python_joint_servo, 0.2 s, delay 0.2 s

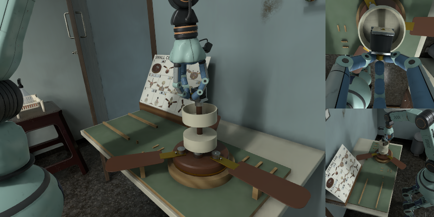R joints 45 14 98 9 60 81, 343 -325 1032, 3 0 -100, -64 -77 -2, 9, tips 0 -15 146, 11 9 146, -8 4 142. Torso joints 239. Base. Camera -122 -612 1198, 72 60 -35, 61 -79 -8
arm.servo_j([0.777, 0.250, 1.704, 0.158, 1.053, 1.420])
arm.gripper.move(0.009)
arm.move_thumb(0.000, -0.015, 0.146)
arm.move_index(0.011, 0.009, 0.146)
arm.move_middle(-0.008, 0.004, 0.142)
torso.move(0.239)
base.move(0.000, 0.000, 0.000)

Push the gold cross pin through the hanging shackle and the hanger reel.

arm.servo_j([0.778, 0.249, 1.705, 0.159, 1.052, 1.419])
arm.gripper.move(0.011)
arm.move_thumb(0.000, -0.018, 0.145)
arm.move_index(0.013, 0.010, 0.146)
arm.move_middle(-0.006, 0.003, 0.142)
